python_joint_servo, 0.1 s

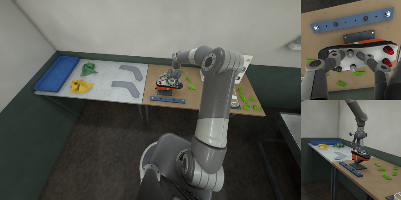R joints -14 52 19 81 -35 59 -75, 637 287 179, 0 0 -100, -14 99 0, 28, tips 0 -27 176, 30 128 154, 0 25 178, -30 126 155. Torso joints 881. Camera -1 187 934, 44 23 -87, 45 -89 0
arm.servo_j([-0.251, 0.902, 0.327, 1.413, -0.612, 1.030, -1.306])
arm.gripper.move(0.028)
arm.move_thumb(0.000, -0.027, 0.176)
arm.move_index(0.030, 0.128, 0.154)
arm.move_middle(0.000, 0.025, 0.178)
arm.move_ring(-0.030, 0.126, 0.155)
torso.move(0.881)

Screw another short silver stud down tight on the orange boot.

arm.servo_j([-0.196, 0.916, 0.414, 1.419, -0.705, 1.045, -1.701])
arm.move_index(0.030, 0.129, 0.153)
